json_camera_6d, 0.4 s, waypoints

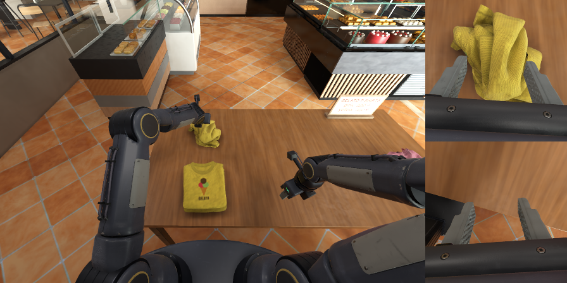R 287 191 642, 0 54 84, 92 -33 21, 51. L -61 -111 928, 6 2 100, 99 8 -6, 69. Base. Head 0 49. Camera 1592, 0 -66 -75
{"right": {"position": [0.287, 0.191, 0.642], "rotation": [-0.390, -0.776, 0.496, 0.921, -0.329, 0.208], "gripper": 0.051}, "left": {"position": [-0.061, -0.111, 0.928], "rotation": [0.078, -0.997, 0.015, 0.995, 0.077, -0.064], "gripper": 0.069}, "base": [0.000, 0.000, 0.000], "head": [0.000, 0.850]}

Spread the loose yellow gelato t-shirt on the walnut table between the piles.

{"right": {"position": [0.287, 0.191, 0.642], "rotation": [-0.390, -0.775, 0.496, 0.921, -0.331, 0.208], "gripper": 0.051}, "left": {"position": [-0.057, -0.118, 0.942], "rotation": [0.076, -0.997, -0.004, 0.995, 0.076, -0.065], "gripper": 0.069}, "base": [0.000, 0.000, 0.000], "head": [0.002, 0.850]}
